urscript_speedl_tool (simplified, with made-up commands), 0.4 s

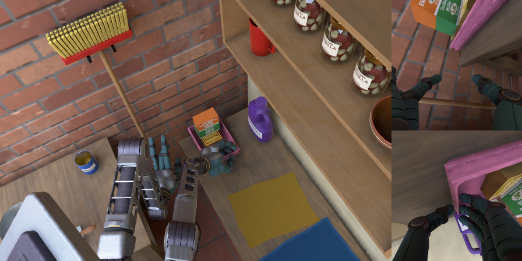R -46 1747 877, 50 69 52, -37 -37 85, 13, tips 0 -22 232, 37 19 234, 0 19 234, -37 19 234. L -357 1776 910, 14 19 97, 31 92 -23, 90, tips 0 61 232, 37 -164 207, 0 -58 235, -37 -164 207. Camera 1798, -11 85 51, 99 13 0

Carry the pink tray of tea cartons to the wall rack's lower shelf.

right: speedl(in_tool([0.000, 0.000, 0.000, 0.00, 0.00, 0.00]), a=5)
right: rq_move(252)
right: set_thumb([0.000, 0.015, 0.000])
right: set_index([0.000, -0.015, 0.000])
right: set_middle([0.000, 0.001, 0.001])
right: set_ring([0.000, -0.015, 0.000])
left: speedl(in_tool([0.000, 0.000, 0.000, 0.00, 0.00, 0.00]), a=5)
left: rq_move(141)
left: set_thumb([0.000, 0.000, 0.000])
left: set_index([0.000, 0.000, 0.000])
left: set_middle([0.000, 0.000, 0.000])
left: set_ring([0.000, 0.000, 0.000])
